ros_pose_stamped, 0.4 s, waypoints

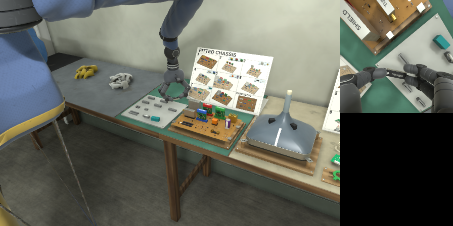R 812 25 828, 1 0 -100, -84 55 -1, 39, tips 0 -34 159, 15 25 159, -15 31 161. Base. Camera -98 -829 1520, 60 60 -53, 67 -74 -6
pose: {position: {x: 0.8118, y: 0.0252, z: 0.8279}, orientation: {x: -0.476, y: 0.880, z: -0.002, w: 0.006}}
gripper: {position: 0.0391}
thumb: {thumb_x: 0.0000, thumb_y: -0.0337, thumb_z: 0.1587}
index: {index_x: 0.0152, index_y: 0.0248, index_z: 0.1588}
middle: {middle_x: -0.0152, middle_y: 0.0309, middle_z: 0.1606}
base: {forward: 0.0000, left: 0.0000, turn_left: 0.000}

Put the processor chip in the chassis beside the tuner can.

pose: {position: {x: 0.7859, y: -0.0196, z: 0.8477}, orientation: {x: -0.729, y: 0.685, z: -0.005, w: 0.003}}
gripper: {position: 0.0223}
thumb: {thumb_x: 0.0000, thumb_y: -0.0283, thumb_z: 0.1576}
index: {index_x: 0.0152, index_y: 0.0227, index_z: 0.1589}
middle: {middle_x: -0.0152, middle_y: 0.0203, middle_z: 0.1572}
